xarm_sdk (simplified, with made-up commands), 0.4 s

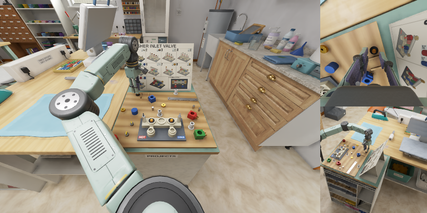R 803 144 61, -1 0 -100, 94 -34 -1, 30. Base. Head 0 43. Camera 239 0 435, 73 0 -68, 0 -100 0
arm.set_servo_cartesian([802.7, 144.1, 60.6, -179.6, 0.3, 70.4])
arm.set_gripper_position(215)
base.move(0.0, 0.0, 0.0)
head.move(-0.1, 43.0)

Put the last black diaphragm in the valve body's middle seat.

arm.set_servo_cartesian([805.2, 144.7, 54.7, -180.0, 0.0, 70.4])
base.move(0.0, 0.1, 0.0)
head.move(-0.2, 43.0)
